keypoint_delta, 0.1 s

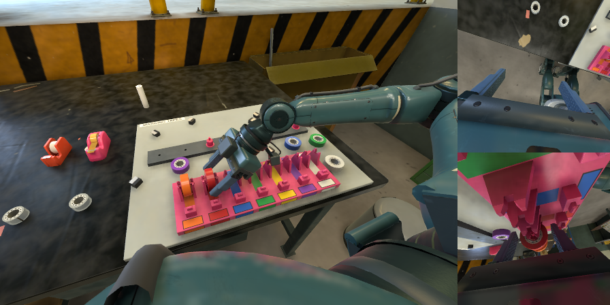R -40 345 259, -65 73 -20, 30 0 -96, 67. L -409 100 35, 0 100 0, 93 0 37, 110. Base. Head -22 45. Camera 412, 0 70 71, 100 0 0

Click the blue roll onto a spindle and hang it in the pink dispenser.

R500492500500500500500500500 L500500500 B500500500
